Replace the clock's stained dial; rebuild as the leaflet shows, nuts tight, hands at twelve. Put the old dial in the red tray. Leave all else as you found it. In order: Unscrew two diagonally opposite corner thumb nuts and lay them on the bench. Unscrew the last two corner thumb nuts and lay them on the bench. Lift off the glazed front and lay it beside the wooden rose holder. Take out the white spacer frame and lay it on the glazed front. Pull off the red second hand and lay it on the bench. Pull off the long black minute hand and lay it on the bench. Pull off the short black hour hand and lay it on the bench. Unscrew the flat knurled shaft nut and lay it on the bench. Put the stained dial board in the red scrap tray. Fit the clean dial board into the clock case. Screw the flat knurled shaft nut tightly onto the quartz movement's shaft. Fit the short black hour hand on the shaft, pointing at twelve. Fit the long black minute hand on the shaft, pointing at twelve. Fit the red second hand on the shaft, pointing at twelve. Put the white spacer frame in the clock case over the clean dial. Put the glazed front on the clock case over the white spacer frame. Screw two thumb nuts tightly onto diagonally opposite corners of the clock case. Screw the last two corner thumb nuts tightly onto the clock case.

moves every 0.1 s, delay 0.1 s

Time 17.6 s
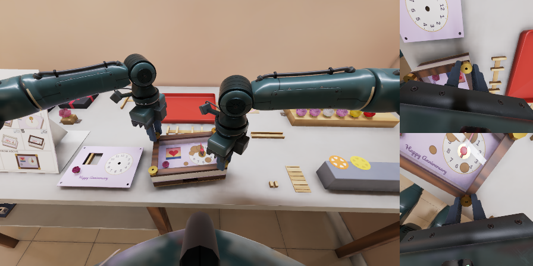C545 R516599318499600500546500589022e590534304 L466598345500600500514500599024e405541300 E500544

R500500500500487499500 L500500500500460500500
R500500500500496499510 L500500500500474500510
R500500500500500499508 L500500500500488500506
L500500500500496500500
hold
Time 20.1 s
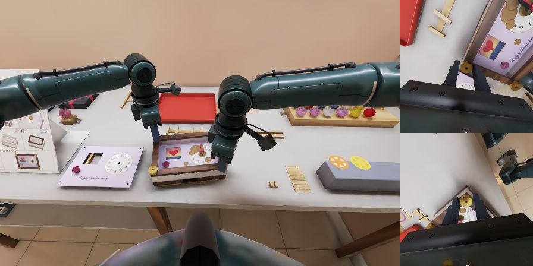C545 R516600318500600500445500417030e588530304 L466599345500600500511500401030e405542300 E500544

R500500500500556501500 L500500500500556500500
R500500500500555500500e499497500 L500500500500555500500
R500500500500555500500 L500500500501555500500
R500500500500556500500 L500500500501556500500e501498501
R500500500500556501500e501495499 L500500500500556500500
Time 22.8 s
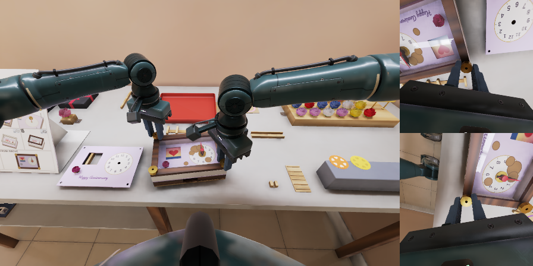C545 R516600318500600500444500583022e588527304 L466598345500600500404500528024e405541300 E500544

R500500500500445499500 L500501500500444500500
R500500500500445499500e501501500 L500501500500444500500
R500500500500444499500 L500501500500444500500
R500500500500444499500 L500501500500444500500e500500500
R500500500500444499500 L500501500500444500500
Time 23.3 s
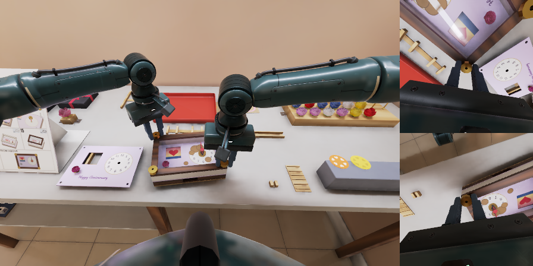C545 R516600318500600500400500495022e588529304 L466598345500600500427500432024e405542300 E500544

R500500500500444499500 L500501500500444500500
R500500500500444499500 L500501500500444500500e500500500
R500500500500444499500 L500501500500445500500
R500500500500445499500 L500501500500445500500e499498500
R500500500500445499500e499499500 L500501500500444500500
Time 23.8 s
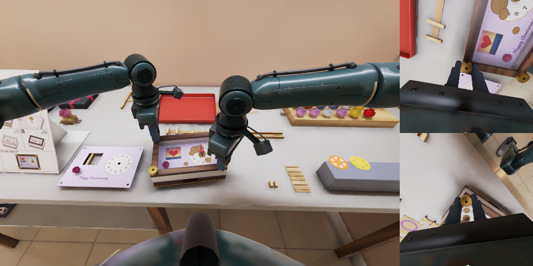C545 R516600318499600500462499407022e589532304 L466599345500600500530500405024e405542300 E500544

R500500500500444499500 L500501500500444500500
R500500500500444499500 L500501500500444500500
R500500500500444499500 L500501500500444500500
R500500500501444499500e500499500 L500501500500444500500e499500500
R500500500500444499500 L500501500500444500500
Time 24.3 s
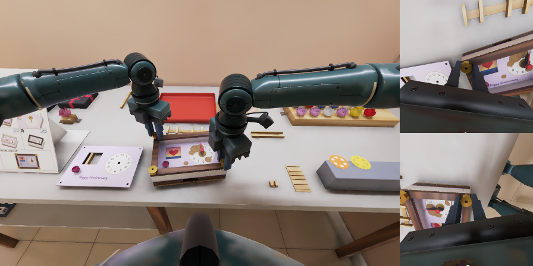C545 R516600318500600499551500414022e589532304 L466598345500600500594500467024e405542300 E500544

R500500500500444499500 L500501500500444500500
R500500500500444500500e500501500 L500501500500444500500e499499500
R500500500500444499500 L499501500500444500500
R500500500500444499500 L499501500500444500500
R500500500500444499500 L499501500500444500500e501500501
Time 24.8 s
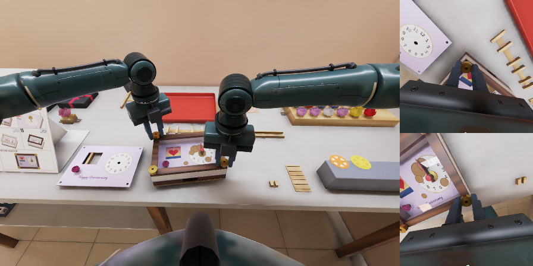C545 R516600318500600500600500510022e589533304 L466598345500600500570500572024e405541300 E500544

R500500500500444499500 L500501500500444500500
R500500500500445499500e500498500 L499501500500445500500
R500500500500447499500 L499501500500447500500
R500500500500459499500 L499501500500459500500
R500500500500474499510 L499501500500474500510e501498501
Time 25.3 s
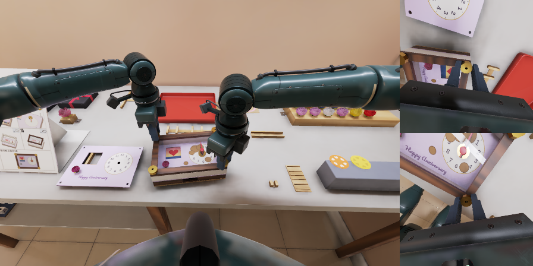C545 R516600318499600500546500589022e589534304 L466598345500600500479500598024e404542300 E500544

R500500500500488499508 L499501500500487500506
R500500500500496499500
hold
hold
hold
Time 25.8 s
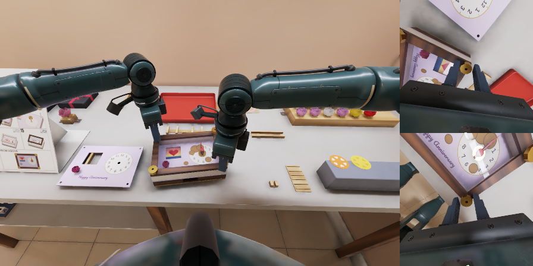C545 R516600318500600500531500595030e589534304 L465598345500600500463500593030e404541300 E500544

R500500500500523500500 L500500500500523500500
R500500500500546500500e500498500 L500500500500546500500
R500500500500555501500 L500500500500555500500
R500500500501555500500 L501500500500555500500
R500500500501556500500e499497500 L501500500500556500500e501498500
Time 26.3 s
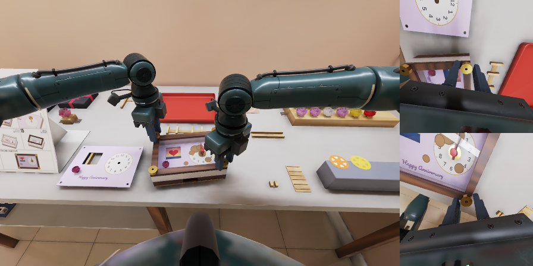C545 R516600318500600500587500550030e589534304 L465598345500600500534500594030e405542300 E500544

R500500500500556500500 L500500500500556500500
R500500500500556501500 L500500500500556500500
R500500500500556501500e499498500 L500500500500556500500
R500500500500556500500 L500500501500556500500
R500500500500556500500 L500500500500556500500
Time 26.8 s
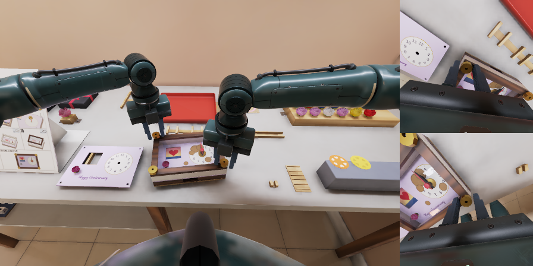C545 R516600318500600500587500451030e589532304 L466598345500600500598500518030e405542300 E500544

R500501500500556500500e499497500 L500500500500556500500e500498500
R500500500501556500500 L500500500500556500500
R500499500501555500500 L500500500500555500500
R500500500500555501500e501497499 L500500500500555500500
R500500500500556501500 L500500500500556500500e500498500
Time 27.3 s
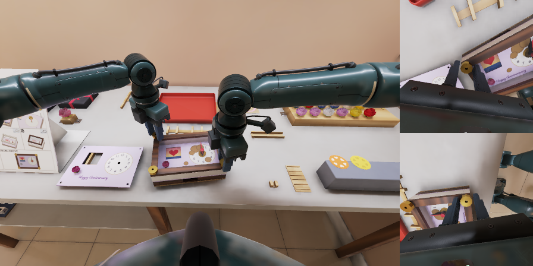C545 R516600318500600500503500400030e589531304 L466598345500600500567500425030e405542300 E500544

R500500500500556500500 L500500500500556500500
R500500500500556500500 L500500500500556500500
R500501500500556500500 L500500500500556500500
R500500500500556501500e499497500 L500500500500556500500e499498501
R500500500500556501500 L500500500500556500500
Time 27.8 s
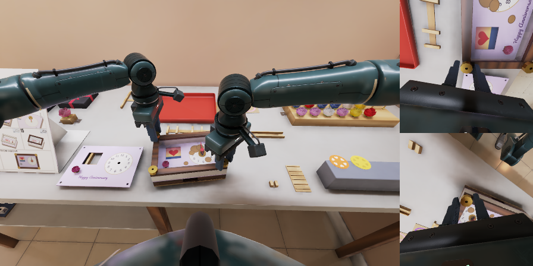C545 R516600318500600500421500438030e588530304 L466598345500600500480500402030e405542300 E500544

R500500500500556500500 L500500500500556500500
R500500500500556500500e498496500 L500500500500556500500
R500499500501555500500 L500500500500555500500
R500499500501555500500 L500500500500555500500e500499500
R500500500500556501500 L500500500500556500500
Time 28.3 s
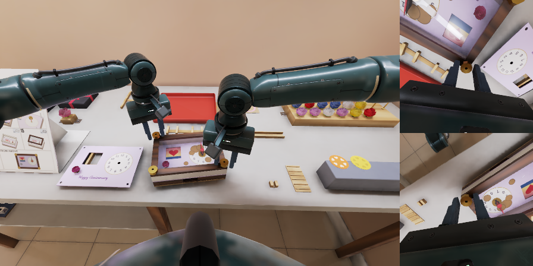C545 R516600318501600500411501545030e588528304 L466598345500600500403500477030e405542300 E500544

R500501500500553501500e501496499 L500500500500554500500
R500500500500541501500 L500500500500541500500
R499500500500526500500 L500500500500525500500
R500500500500512500500 L500500500500512499500
R500500500500504500500
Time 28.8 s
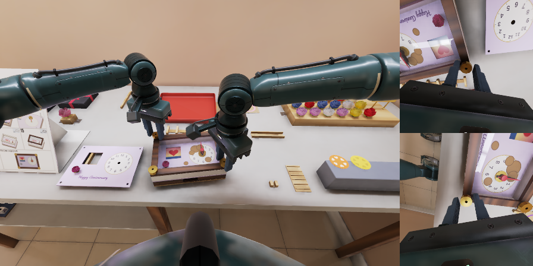C545 R516600318500600500455500589030e588527304 L466598345500600500408500539030e405542300 E500544

hold
R500500500500500500470 L500500500500500500470
hold
hold
hold
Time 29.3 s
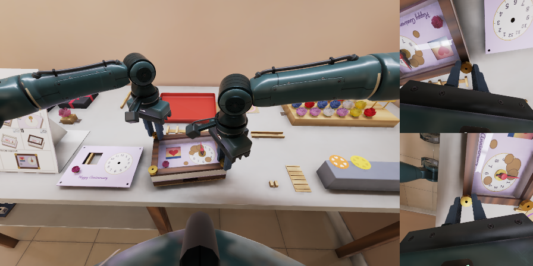C545 R516600318500600499456500590022e588527304 L466598345500600500408500540024e404542300 E500544

hold
hold
R500500500500477500500 L500500500500477501500e500497500
R500500500500454500500 L500500500500454501500
R500500500500445499500e501501500 L500500500500445500500
R500500500500444499500 L500500500500444500500e499498500
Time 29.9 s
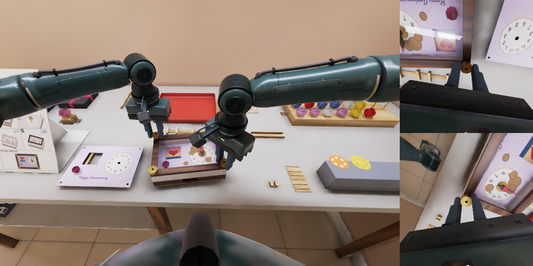C545 R516600318500600500422500563022e588528304 L466598345500600500400500498023e405542300 E500544

R500500500500444499500 L500500500500444500500
R500500500500444499500 L500500500500444500500
R500500500500444499500e499501501 L500500500500444500500
R500500500500444499500 L500500500500444500500
R500500500500444499500 L500500500500444500500
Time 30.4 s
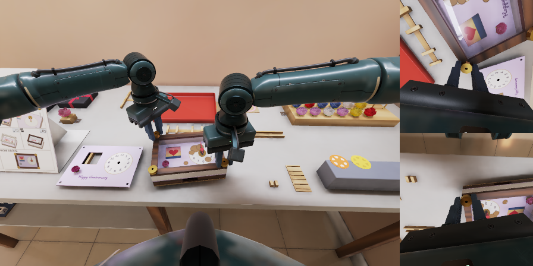C545 R516600318500600500406500465022e589529304 L466598345500600500451500413023e404542300 E500544

R500500500500444499500e498501501 L500500500500444500500e500498500
R500500500500444499500 L499500500500445500500
R500500500500444499500 L500500500500445500500
R500500500500445499500 L500500500500444500500e501499501
R500500500500445499500e500500500 L500500500500444500500
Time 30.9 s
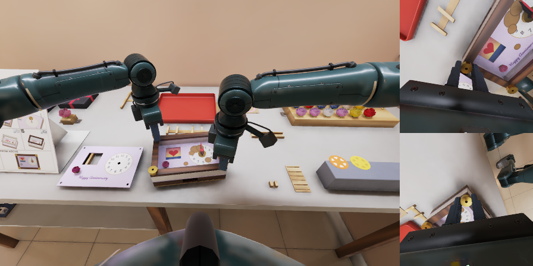C545 R516600318500600499481499402022e589531304 L466598345500600500549500413023e404542300 E500544

R500500500500444499500 L500500500500444500500
R500500500500444499500 L500500500500444500500
R500500500500444500500e500501500 L500500500500444500500e500500500
R500500500500444500500 L500500500500444500500
R500500500500444499500 L500500500500444500500
